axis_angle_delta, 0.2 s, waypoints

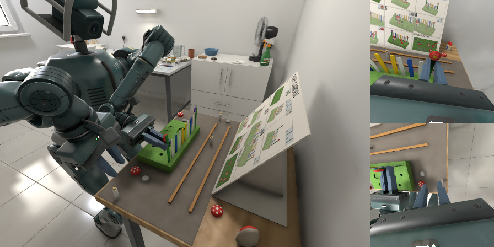R 400 -262 131, 10 26 -96, 15 -96 -24, 24. L 443 -111 102, 96 2 -26, 1 -100 -5, 11. Base. Camera 671 -448 432, -37 76 -54, 90 44 0

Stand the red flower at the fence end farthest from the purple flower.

right position: 0.0 0.0 0.0
left position: 0.0 0.0 -0.6; gripper: 0.0
